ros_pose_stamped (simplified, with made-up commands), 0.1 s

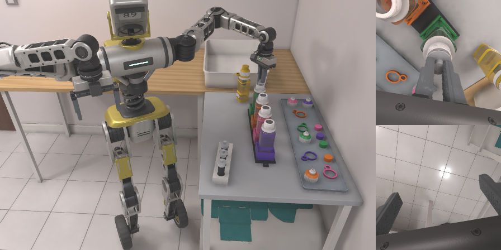R 348 -204 364, 0 0 -100, 0 100 0, 110. L 144 571 208, 0 0 -100, -99 -10 0, 13. Base. Camera 1232 -284 903, -75 32 -58, 41 91 -2
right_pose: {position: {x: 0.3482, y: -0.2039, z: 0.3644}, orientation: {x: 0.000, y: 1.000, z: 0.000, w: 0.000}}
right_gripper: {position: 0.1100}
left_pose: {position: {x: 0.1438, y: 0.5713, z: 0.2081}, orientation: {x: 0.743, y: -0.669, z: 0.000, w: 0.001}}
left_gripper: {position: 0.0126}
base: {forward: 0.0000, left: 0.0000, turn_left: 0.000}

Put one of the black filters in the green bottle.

right_pose: {position: {x: 0.3482, y: -0.2041, z: 0.3646}, orientation: {x: 0.000, y: 1.000, z: 0.000, w: 0.000}}
left_pose: {position: {x: 0.1438, y: 0.5713, z: 0.1962}, orientation: {x: 0.743, y: -0.670, z: -0.001, w: 0.000}}
left_gripper: {position: 0.0082}
